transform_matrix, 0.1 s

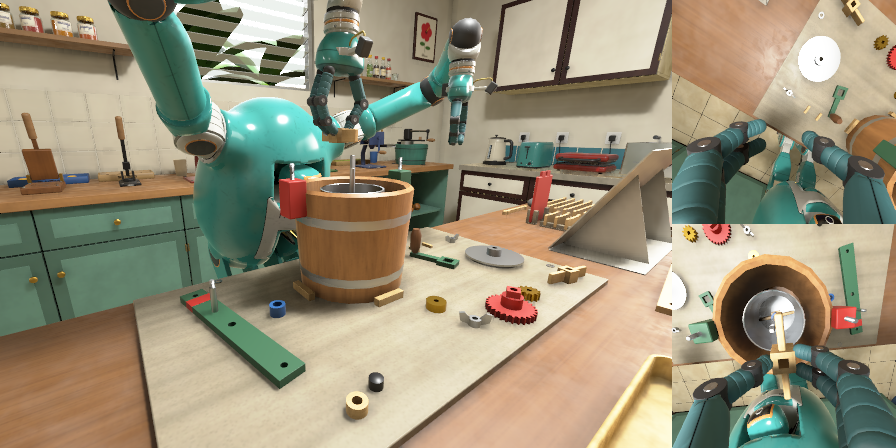R 398 -100 309, -1 -2 -100, -20 -98 2, 21, tips 0 -20 145, 12 18 146, -12 19 146. L 434 282 285, 1 0 -100, 36 -93 0, 38, tips 0 28 146, 12 -27 147, -12 -27 147. Base. Camera 825 -518 296, -69 67 -28, 69 72 0
right matrix: 0.980 -0.197 -0.013 0.398 -0.197 -0.980 -0.020 -0.100 -0.009 0.022 -1.000 0.309; gripper: 0.021; thumb: 0.000 -0.020 0.145; index: 0.012 0.018 0.146; middle: -0.012 0.019 0.146
left matrix: 0.934 0.357 0.006 0.434 0.357 -0.934 -0.002 0.282 0.005 0.004 -1.000 0.285; gripper: 0.038; thumb: 0.000 0.028 0.146; index: 0.012 -0.027 0.147; middle: -0.012 -0.027 0.147
base: 0.000 0.000 0.000

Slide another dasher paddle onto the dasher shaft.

right matrix: 0.981 -0.192 -0.014 0.401 -0.192 -0.981 -0.019 -0.099 -0.010 0.022 -1.000 0.308; gripper: 0.007; thumb: 0.000 -0.007 0.140; index: 0.012 0.007 0.143; middle: -0.012 0.010 0.143
left gripper: 0.039; thumb: 0.000 0.029 0.146; index: 0.012 -0.028 0.147; middle: -0.012 -0.027 0.146
